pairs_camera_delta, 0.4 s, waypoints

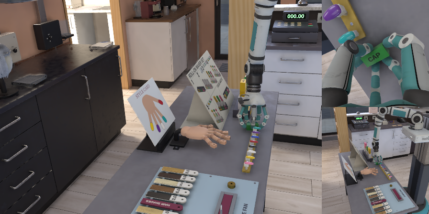R 410 80 1515, 1 99 14, 20 -14 97, 27, tips 0 -21 147, 34 -11 146, 12 18 147, -12 17 147, -32 -10 147. Base. Camera 725, -6 -91 -40

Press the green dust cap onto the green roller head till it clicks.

position x=+0 y=+0 z=+0 grip=-27 thumb thumb_x=+0 thumb_y=+15 thumb_z=-8 index index_x=-19 index_y=+6 index_z=-8 middle middle_x=-12 middle_y=-17 middle_z=-12 ring ring_x=+12 ring_y=-17 ring_z=-12 little little_x=+20 little_y=+6 little_z=-9 | base forward=+0 left=+0 turn_left=+0.0
